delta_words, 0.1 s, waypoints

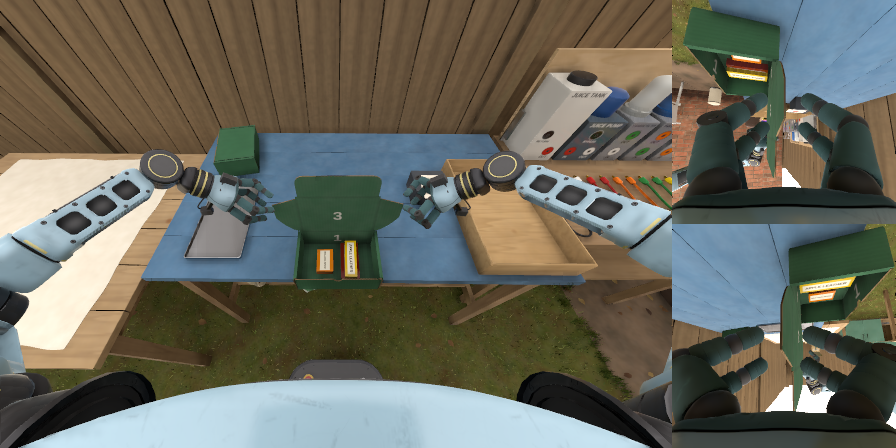R 182 457 380, -72 68 15, -21 -1 -98, 33, tips 19 -25 109, 19 24 109, -19 25 109, -19 -25 109. L -185 447 376, 72 67 15, -22 1 98, 33, tips 19 25 131, 19 -24 131, -19 -25 131, -19 25 131. Base. Head 0 54. Camera 1446, 0 81 58, 100 0 0

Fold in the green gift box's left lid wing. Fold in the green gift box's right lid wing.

R left 3 down 4 away 4 tipaway 1 tipleft 1 open 1t500500500i500501500m500501500r500500500 L right 4 down 2 away 2 tipaway 0 open 1t500500500i500499500m500500500r500500500 B500500500 E505497
